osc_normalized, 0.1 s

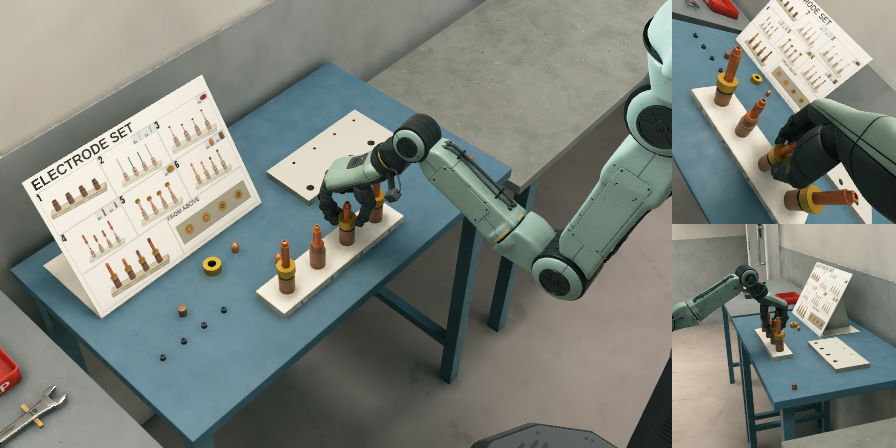R 592 75 88, 0 0 -100, 94 33 0, 26, tips 18 32 148, 31 78 150, 8 76 149, -14 52 68. Base. Camera -164 1037 1402, 43 -52 -74, -77 -63 0

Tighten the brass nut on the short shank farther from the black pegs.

[-0.002, 0.000, -0.002, 0.005, 0.006, -0.105, 0.81, 0.000, 0.000, 0.000, 0.000, 0.000, 0.000, 0.000, 0.000, 0.000, 0.000, 0.000, 0.000, 0.000, 0.000, 0.000]
